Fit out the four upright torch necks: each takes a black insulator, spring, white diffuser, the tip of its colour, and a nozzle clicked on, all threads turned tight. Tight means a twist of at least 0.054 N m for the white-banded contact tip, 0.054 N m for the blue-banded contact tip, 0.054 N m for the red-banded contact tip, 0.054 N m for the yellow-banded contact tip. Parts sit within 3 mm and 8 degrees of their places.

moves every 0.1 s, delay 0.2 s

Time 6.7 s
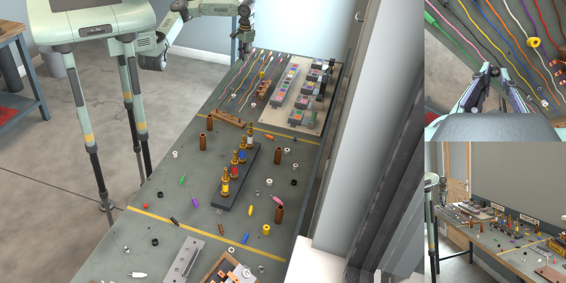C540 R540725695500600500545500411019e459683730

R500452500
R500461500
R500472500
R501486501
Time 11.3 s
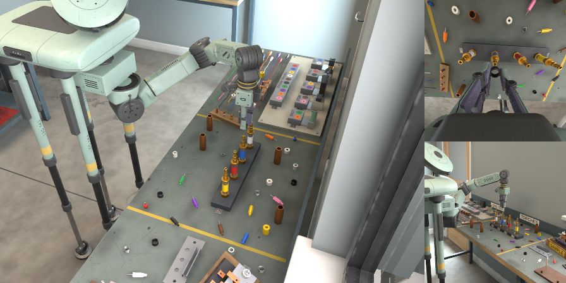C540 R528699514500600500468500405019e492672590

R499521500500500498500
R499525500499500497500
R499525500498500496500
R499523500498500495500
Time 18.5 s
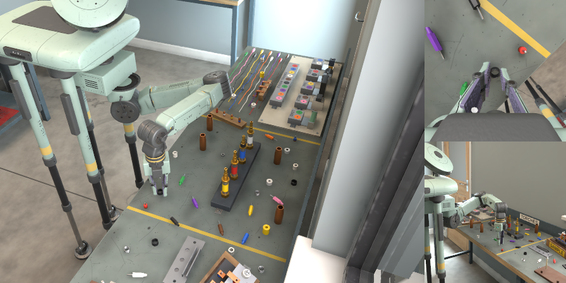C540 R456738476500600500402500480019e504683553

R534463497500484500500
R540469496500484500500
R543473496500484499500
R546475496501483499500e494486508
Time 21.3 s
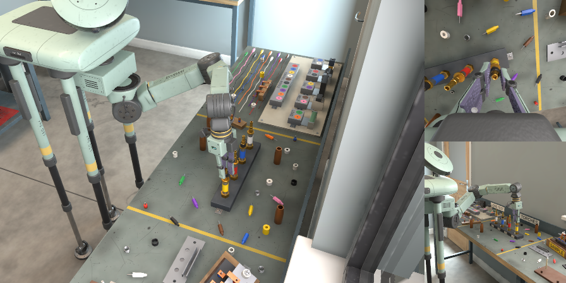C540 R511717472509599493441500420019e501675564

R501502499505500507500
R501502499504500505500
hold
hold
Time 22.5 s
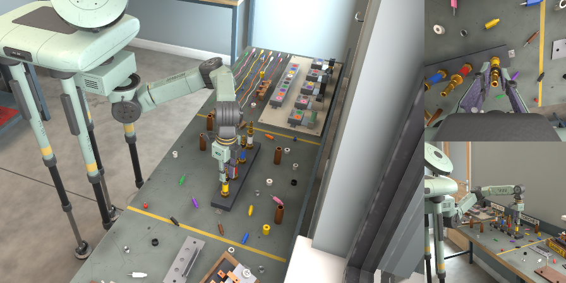C540 R511720472500600500441500420019e502677560

R500501500500500500507
hold
hold
R500492500500500500510
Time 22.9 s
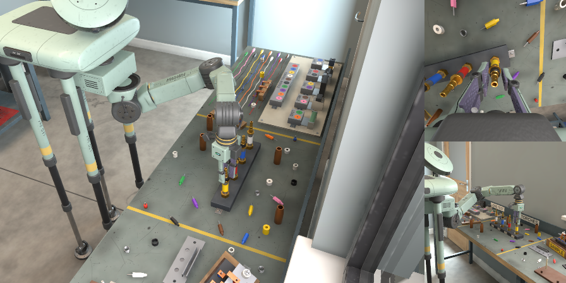C540 R511720472500600500440500420026e502677560

R500479500500501500500
R499465500500503500500
R499455500500505500500
R492461494500507500500
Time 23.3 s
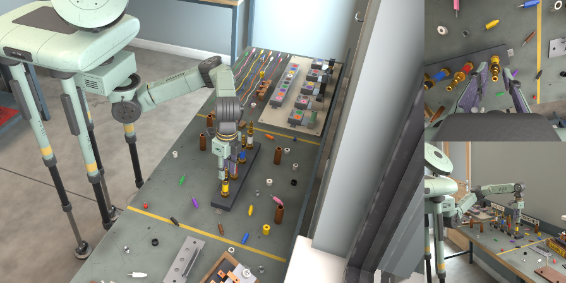C540 R511710472500600500438500421036e501674559

R479477483500508500500
R468498474500509500500
R465515471501510500500
R465524472501510500500
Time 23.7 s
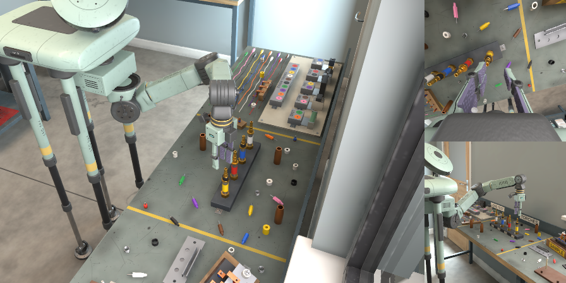C540 R503702466500600500430500428036e498669551

R464527472500510500500e501508476
R464527471499509500500e500507475
R465526472499509501500e498507473
R465526472500509501500e497510471
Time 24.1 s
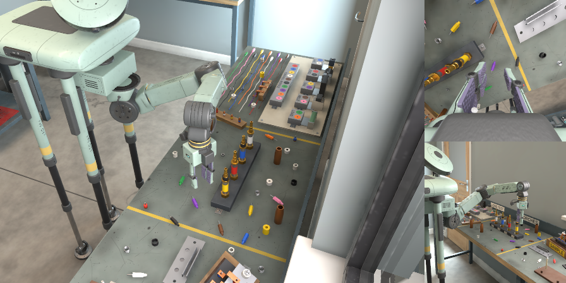C540 R486714452501600500420501441036e499672540

R465526472500509500500
R465526472499510500500
R464526472499510500500
R465526472499509500500
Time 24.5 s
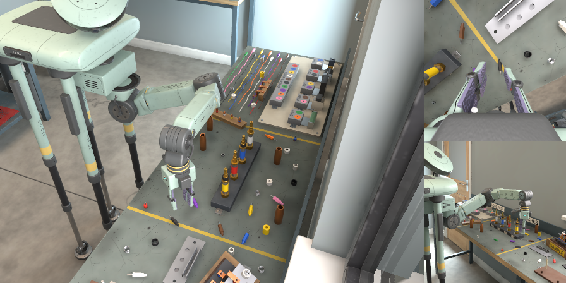C540 R473724441500600501413501451036e497677526

R465527472500509500500
R471525476500507500500
R481522484499505500500
R489517492
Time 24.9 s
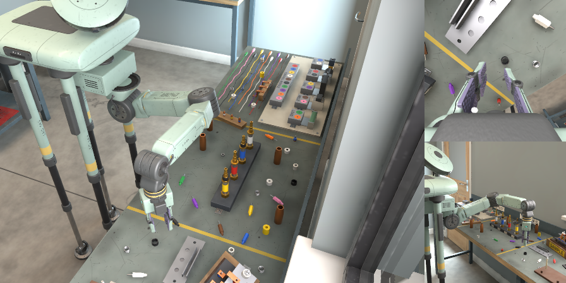C540 R459735429501600501407501463036e492682512

hold
hold
hold
R500500500
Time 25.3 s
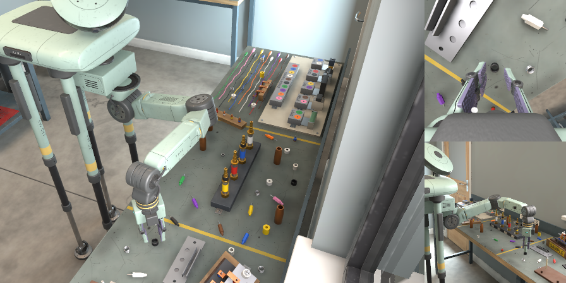C540 R456739427501600500406500465036e492684510

R500501500
R500507500
R501513500
R501515500
R500514500500500500479
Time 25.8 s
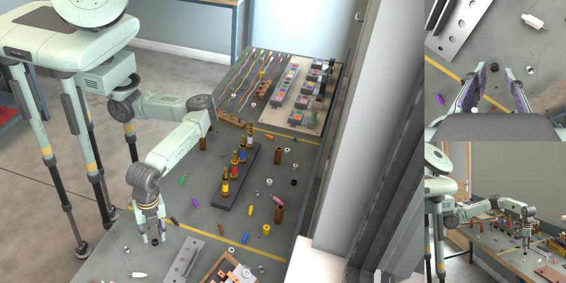C540 R456741427500600500406500465036e492686510

R500509500
R500504500
hold
hold
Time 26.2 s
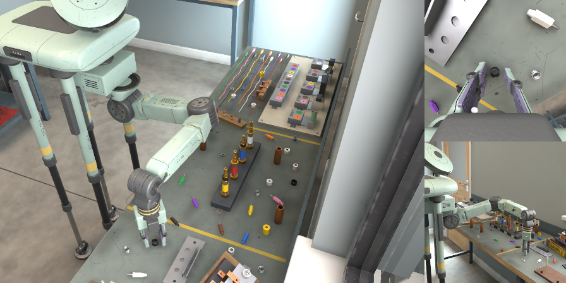C540 R456746427500600500406500465028e493688510

hold
hold
R500500500500500500495
hold
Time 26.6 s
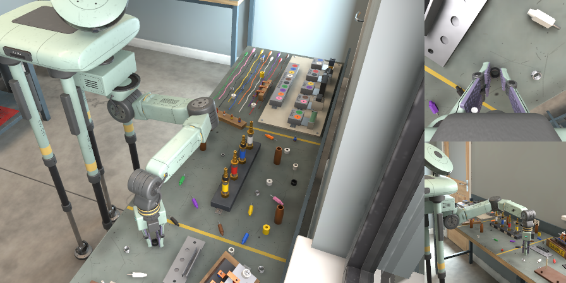C540 R456746427500600500406500465019e493688510

hold
R500486500
R501472501500499500500
R506461507500496500500
R513457513500493500500
R521460521500491501500
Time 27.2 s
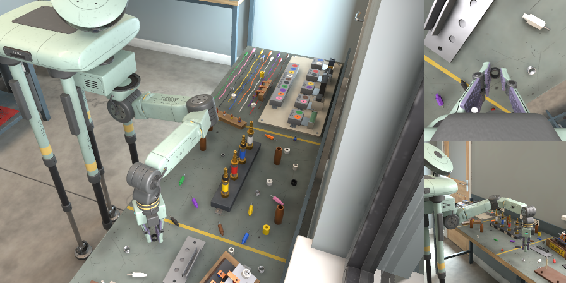C540 R458734429500600499408500461019e492683511

R527466527501490501500
R531472531501490500500
R533477533501490500500
R534480534501490500500
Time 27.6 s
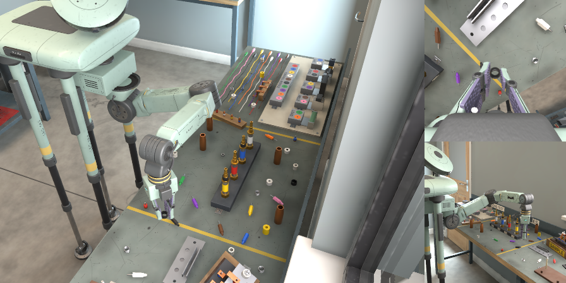C540 R470720441500600499414500448019e496676524

R534482534501489500500
R535482535500489500500e505490539
R535482535500490500500
R535482536501490500500
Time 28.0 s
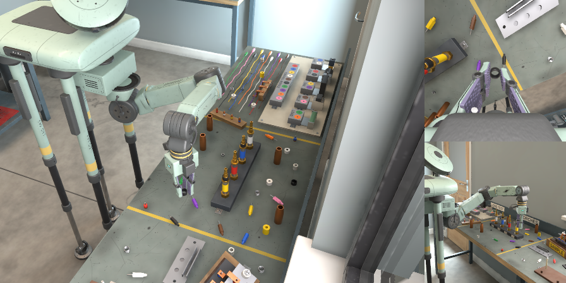C540 R484712456500600499424499435019e499672541

R534483534501490500500
R535482534501489500500
R535482535500489500500
R534483535500490499500
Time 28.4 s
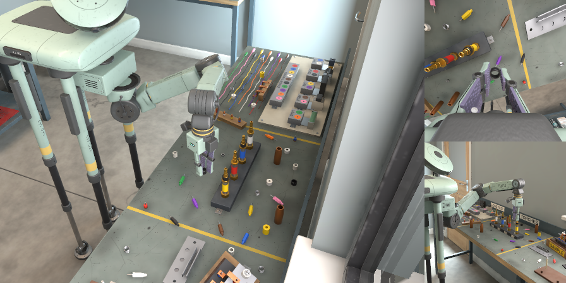C540 R497705469499600500433499425019e499670556

R534484534501490499500
R535485535501490500500
R533490533501491500500e494496523
R526500526500493500500
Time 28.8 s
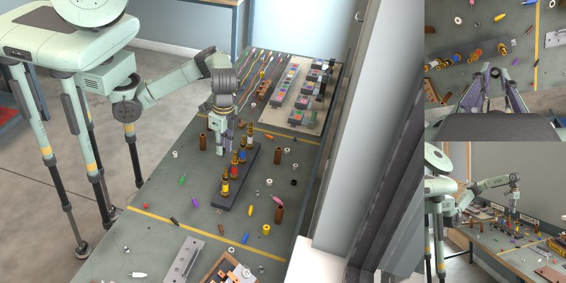C540 R512698485500600500445499416019e498669568

R516509516500496499500
R507509507
R502503501
hold
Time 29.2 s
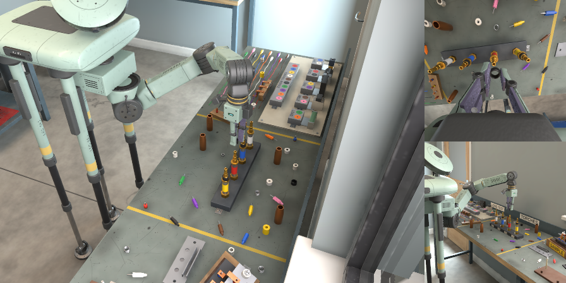C540 R520699493500600500451500413019e497670574

hold
R499507500
R499515501
R500522501499499498500
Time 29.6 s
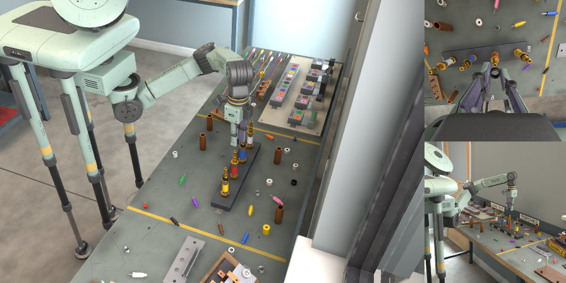C540 R520701493501600500451500413019e497670574

R500525501498499497500
R499525501498500496500
R499523500497501496500
R499518500497500496500
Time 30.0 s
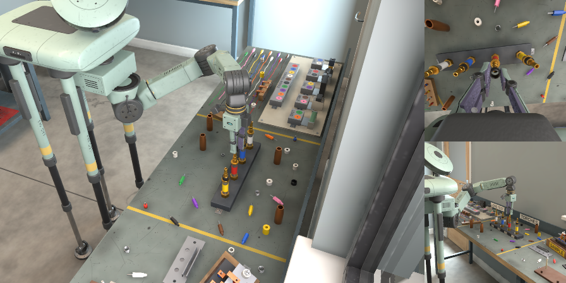C540 R520712493505600497452500412019e498675579

R498512501498500497500
R499507501499500498500
R499505500
R501504499
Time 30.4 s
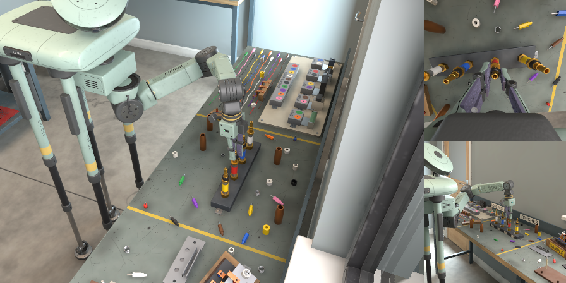C540 R519716493510599495452500412019e498678583

R502503499501500502500
R502502499503500506500
R501502499505500509500
R501502499504500506500
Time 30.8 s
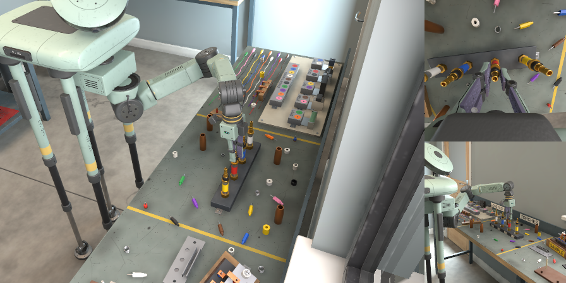C540 R520717493506600497452500412019e499678581

hold
hold
R500503500
R499506500
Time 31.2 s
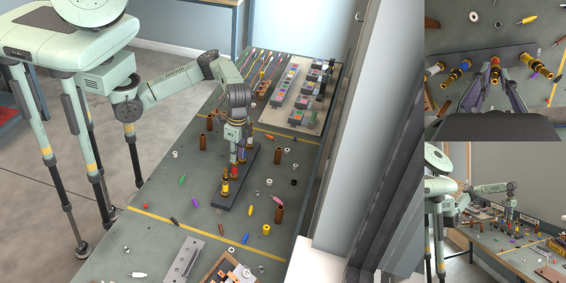C540 R520718493500600500452500412019e500679578

R499506500
R500504500
hold
R500501500
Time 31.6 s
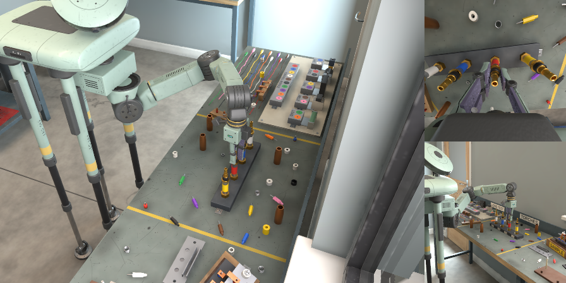C540 R520720493500600500452500412019e500679578

hold
hold
R500501500500500500510
R500501500500500500507
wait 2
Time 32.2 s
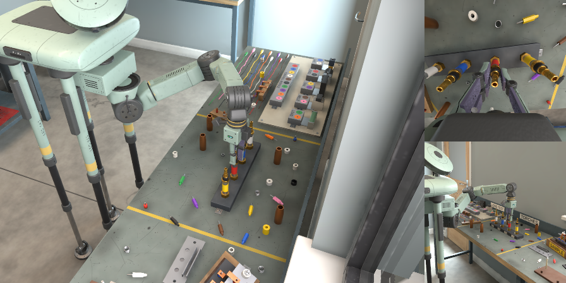C540 R520720493500600500452500412024e500680578

R500492500500500500510
R500480500500499500500
R500467500500494500500
R500456500500488500500
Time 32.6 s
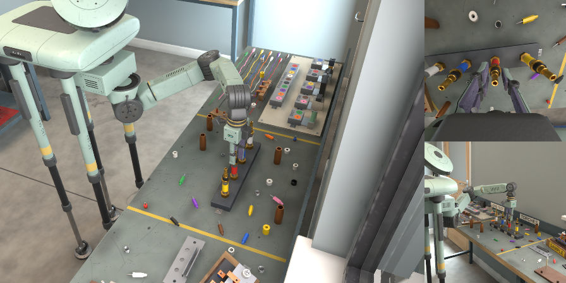C540 R520715493500600500453500412033e499678578

R508460499500483500500
R524478499500480500500
R536500499500478501500
R541519499500477500500
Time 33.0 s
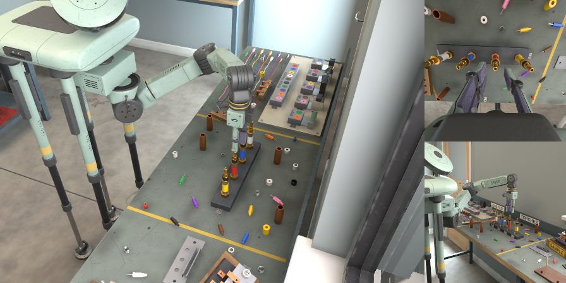C540 R524702493500600500473500404036e497670574

R541529499500477499500
R542532499500477499500
R542532498500477499500
R542533498500478499500
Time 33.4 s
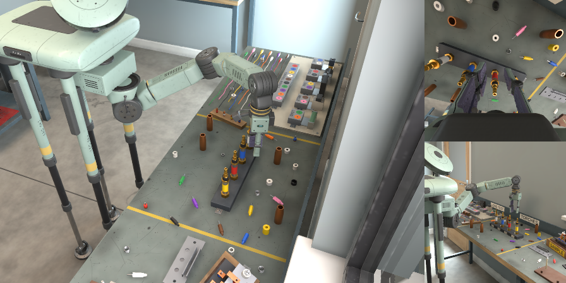C540 R544713492499600500511500401036e500674569

R541532499500478499500
R541532499500478499500
R540532498500478499500
R540534498500478499500
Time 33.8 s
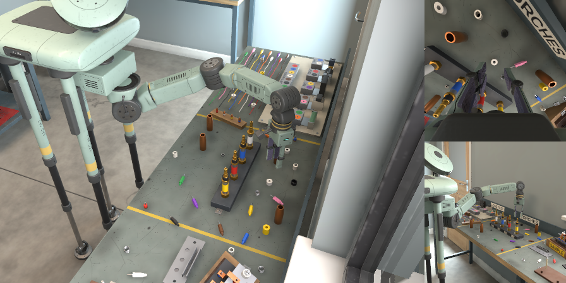C540 R559724492499600500539500408036e503681560

R534531499500482499500
R523527500500489499500
R512518500500494499500
R505509500
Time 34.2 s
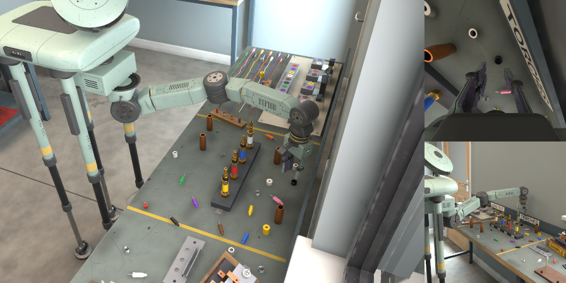C540 R573737491499600500561501421036e505689550

hold
hold
hold
R500507500
R500514500
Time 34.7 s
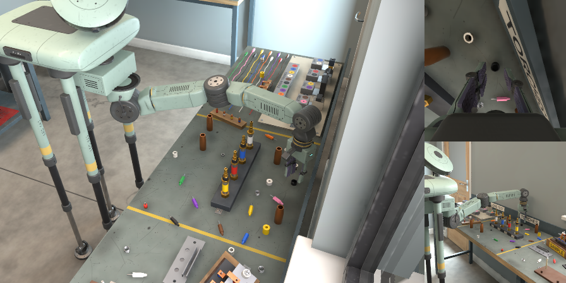C540 R574739491500600500563500422036e506690549

R501517500
R501514500500500500479
R500508501
R500504501
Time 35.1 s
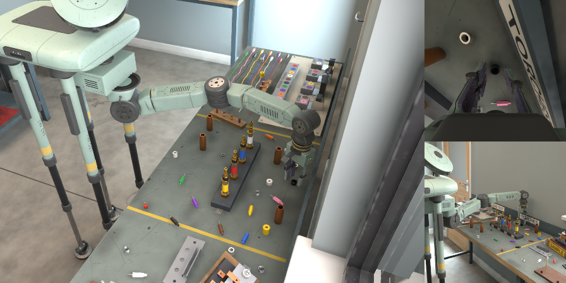C540 R574745491500600500563500422036e506693550

hold
hold
R500487499
R499472500500500500495
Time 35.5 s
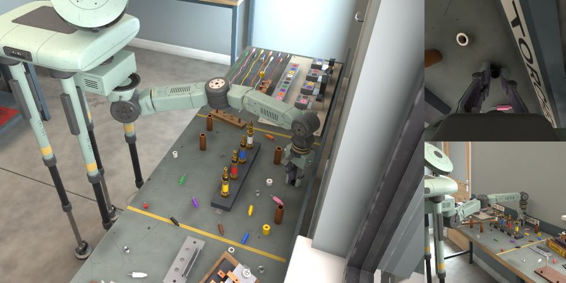C540 R574746492500600500563500422019e506693550

R494460506
R489456513
R483458521500500500500
R478463526
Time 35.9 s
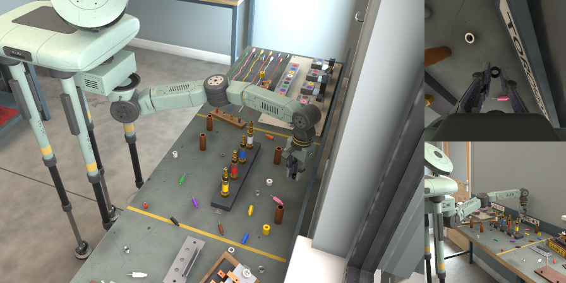C540 R572731494500600500563500422019e505685553

R474469530e489477542
R471472533
R470476535
R469477536
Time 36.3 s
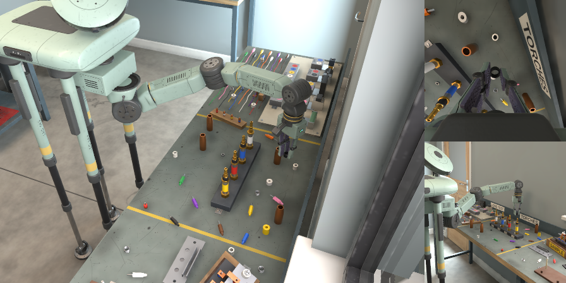C540 R561717506501600500563499422019e500676571

R469478536
R469478536
R470478535
R471479534
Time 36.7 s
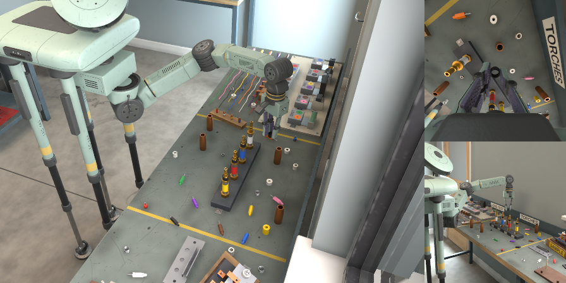C540 R548707522501600500563499422019e491669589

R477483527
R483487520
R491493511
hold
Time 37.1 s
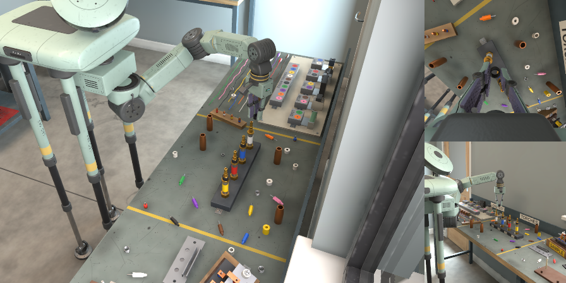C540 R538700533501600500563499422019e483666600

hold
hold
R500508500
R500516500501500499500
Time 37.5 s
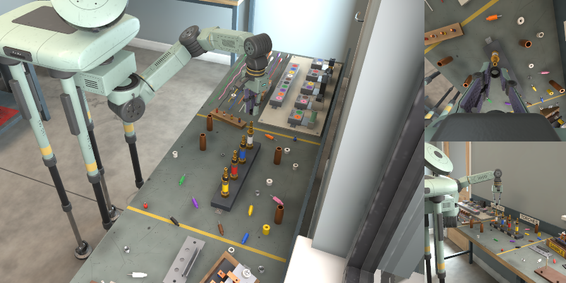C540 R537699534500600500563500422019e482666601

R500522499501500498500
R499524499502500497500
R499525500502500496500
R499523500503500496500
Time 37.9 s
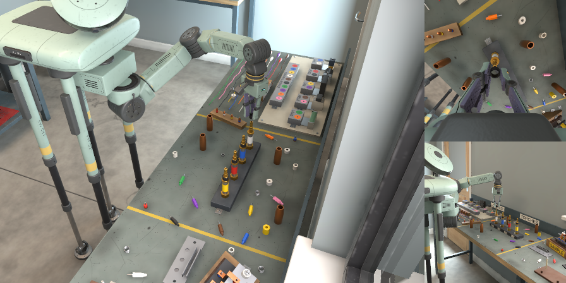C540 R537708534502600502563500422019e483668603

R499518499503500497500
R499513499503500497500
R499508499
R499505500
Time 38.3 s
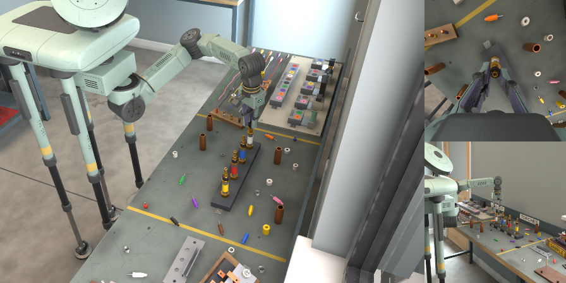C540 R536715534507600506563500422019e483670604

R501503500
R502503501498500501500
R502502501496500505500
R502502501494500508500
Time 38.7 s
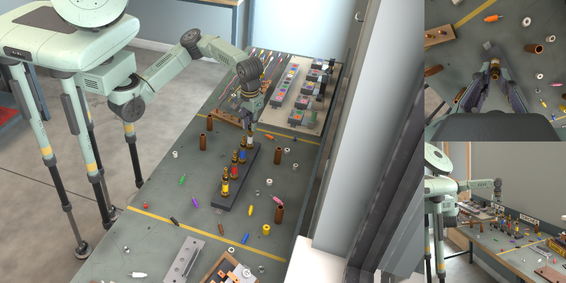C540 R536717534508599507563500422019e483671605

R501501500495500506500
hold
R500500500
hold
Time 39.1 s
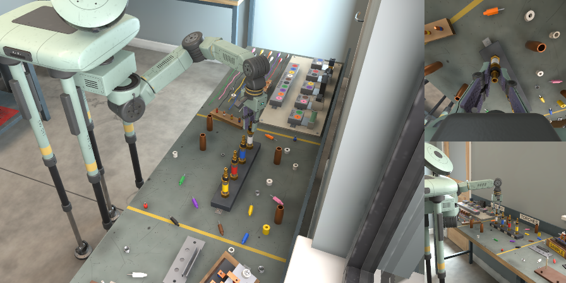C540 R537718534499600500563500422019e484674606

hold
R500503500
R500506499
R500507499e499499501
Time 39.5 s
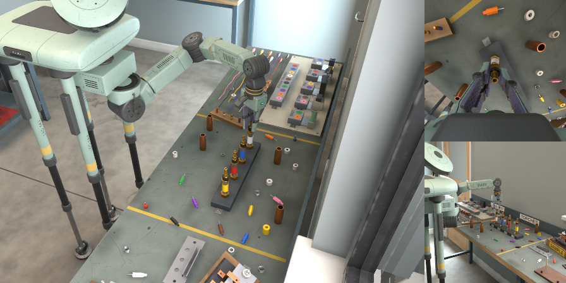C540 R537718534500600500563500422019e484674606

R500505500
hold
hold
hold
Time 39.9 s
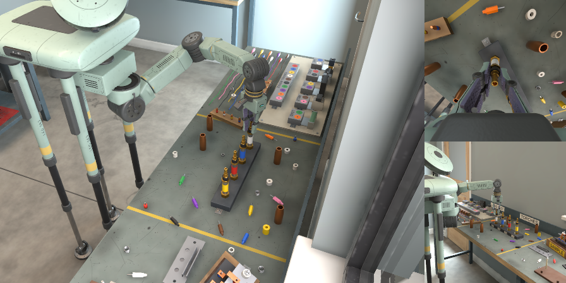C540 R537720534500600500563500422019e484674606

R500500499500500500510
R500500499500500500507
hold
hold
R500492501500500500508
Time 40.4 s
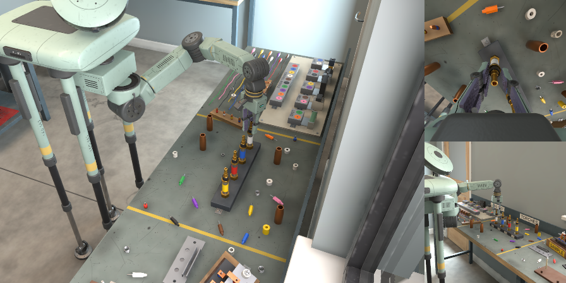C540 R537720534500600500563500422026e484674606

R500478501500499500500
R500463501500495500500
R499452501500489500500
R498458512500484500500
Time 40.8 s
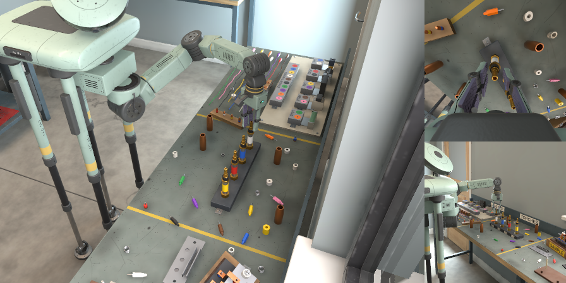C540 R537711534500600500565500424034e483670604

R497475531500480500500
R496496547500479500500
R495510552500479500500e480514533
R495517552500478500500e480520534
